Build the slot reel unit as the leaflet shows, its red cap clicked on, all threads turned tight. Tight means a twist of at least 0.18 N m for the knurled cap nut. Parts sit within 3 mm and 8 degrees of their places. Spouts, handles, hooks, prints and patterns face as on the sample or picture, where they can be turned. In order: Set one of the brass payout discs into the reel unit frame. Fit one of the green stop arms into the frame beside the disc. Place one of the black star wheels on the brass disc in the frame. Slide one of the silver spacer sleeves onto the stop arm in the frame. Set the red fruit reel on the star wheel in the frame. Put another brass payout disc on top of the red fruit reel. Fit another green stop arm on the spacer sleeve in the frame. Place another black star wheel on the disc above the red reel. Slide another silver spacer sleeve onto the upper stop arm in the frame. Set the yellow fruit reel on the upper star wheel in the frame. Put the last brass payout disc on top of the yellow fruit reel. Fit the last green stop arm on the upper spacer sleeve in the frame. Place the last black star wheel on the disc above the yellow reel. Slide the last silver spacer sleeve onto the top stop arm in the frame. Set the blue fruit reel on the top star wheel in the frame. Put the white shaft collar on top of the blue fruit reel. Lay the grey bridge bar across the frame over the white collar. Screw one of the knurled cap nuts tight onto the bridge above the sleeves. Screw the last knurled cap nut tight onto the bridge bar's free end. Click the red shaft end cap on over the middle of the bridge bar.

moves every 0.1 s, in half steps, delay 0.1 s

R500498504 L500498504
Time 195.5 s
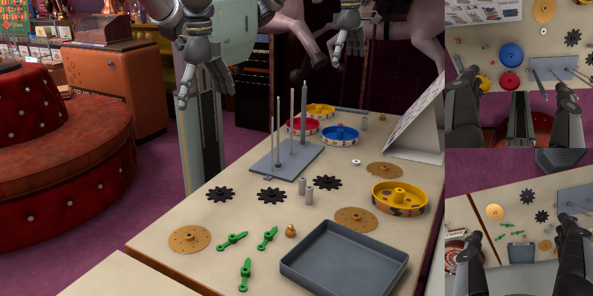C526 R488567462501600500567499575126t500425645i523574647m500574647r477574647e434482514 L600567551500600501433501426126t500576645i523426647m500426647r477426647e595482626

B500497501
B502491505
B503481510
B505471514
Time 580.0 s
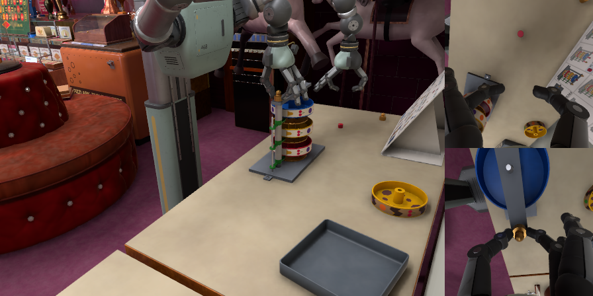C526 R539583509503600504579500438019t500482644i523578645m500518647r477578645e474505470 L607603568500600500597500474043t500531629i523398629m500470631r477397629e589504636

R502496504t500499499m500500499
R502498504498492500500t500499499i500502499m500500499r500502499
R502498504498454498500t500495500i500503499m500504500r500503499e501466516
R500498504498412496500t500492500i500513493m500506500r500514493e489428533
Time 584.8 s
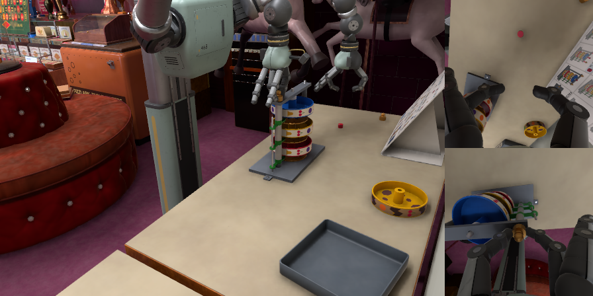C526 R539583509502600503433504426018t500481645i523598633m500517647r477600631e470487480 L608603568500600500597500474043t500531629i523398629m500470631r477397629e589504636

R496498506504608504500t500518492i500494505r500494505e507516491
R496498506504610504500i500494504r500493505
R497498508502608504500r500493504
R497498508502608504500i500497502r500493504e510514495
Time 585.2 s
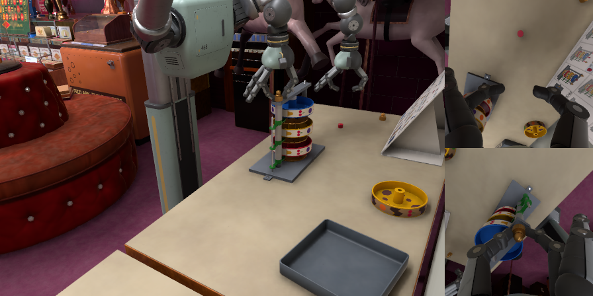C526 R538583509503600504400503500017t500481644i523591638m500516647r477593637e470490477 L608603568500600500597500474043t500531629i523398629m500470631r477397629e589504636

R497498508504608504500i500495503r500493504e508512495
R497498508504610504500e508516495
R499498508504610504500m500472486r500494503e508506501
R499498508504610504500i500497501r500494503e507496507
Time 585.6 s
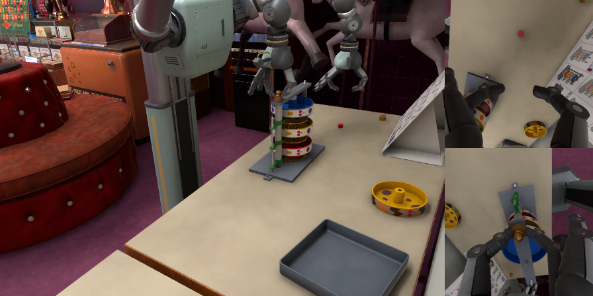C526 R538583509503600503432499574017t500481644i523586641m500516646r477585641e471493475 L607603568500600501597500474043t500531629i523398629m500470631r477397629e589504636

R501498508504610504500e510500505
R501498508504610504500i500497501r500496502e510510499
R501498506504608504500i500496502e508498505
R501498506504608504500i500495502
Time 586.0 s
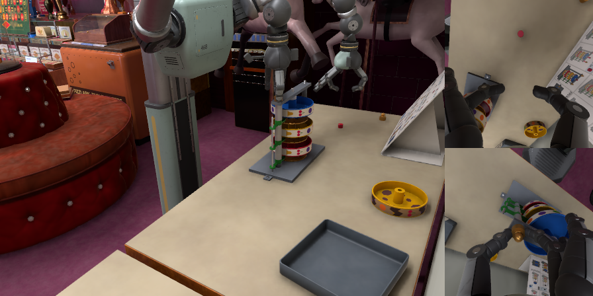C526 R538583509502600503510496599017t500481644i523583643m500516646r477580644e471493475 L607603568500600500597500474043t500531629i523398629m500470631r477397629e589504636

R501498506502608504500e508506499
R502498504504610504500e506504500
R502498504504610504500e503494506
R502496504502608502500
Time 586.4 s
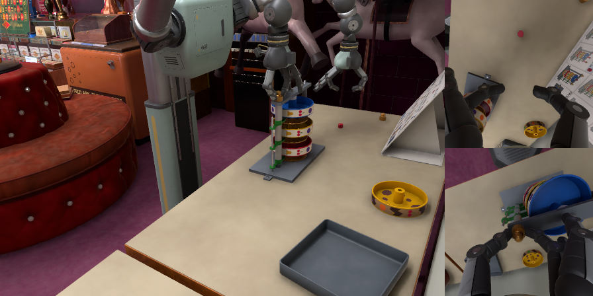C526 R539583509502600503580497560017t500481644i523578645m500516647r477578645e472493476 L607603568500600500597500474043t500531629i523398629m500470631r477397629e589504636

R502496504502608502500e504510496
R502498502502604502500
R500498502502578502500
R500496502502552502500
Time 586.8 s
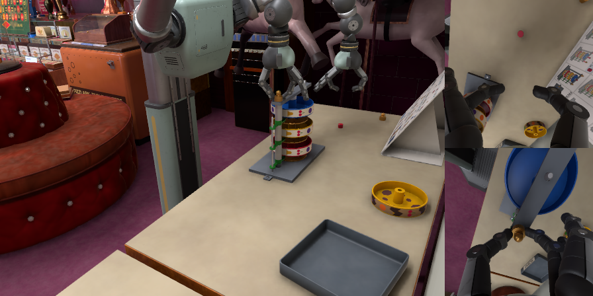C526 R539583509502600503599499483017t500481644i523578645m500516647r477578645e472494475 L607603568500600500597500474043t500531629i523398629m500470631r477397629e589504636

R500496502502540500500
R500498502500538500500
R500498504500536500500e509522491
R500496500502532502500e516560475
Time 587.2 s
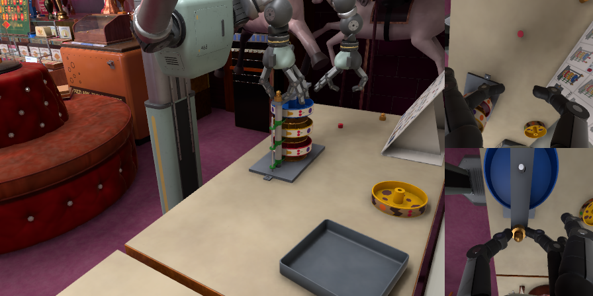C526 R539583509502600504587500450017t500481644i523578645m500516647r477578645e472497474 L607603568500600500597500474043t500531629i523398629m500470631r477397629e589504636

R500496498502520502500e516556479
hold
R498498502500500500500
hold
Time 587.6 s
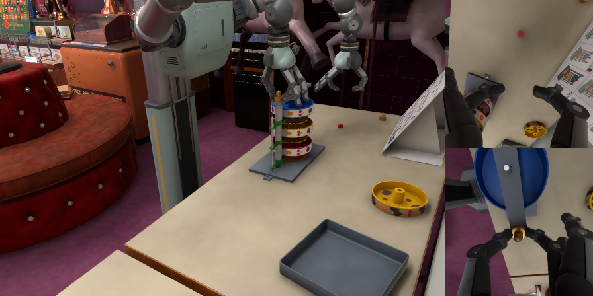C526 R539583509502600504578501437017t500481644i523578645m500516647r477578645e474505470 L608603568500600500597500474043t500531629i523398629m500470631r477397629e589504636

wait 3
Rm500473487
R498496502t500509497m500487495
Rt500499500m500499500e502492504
Rm500501500
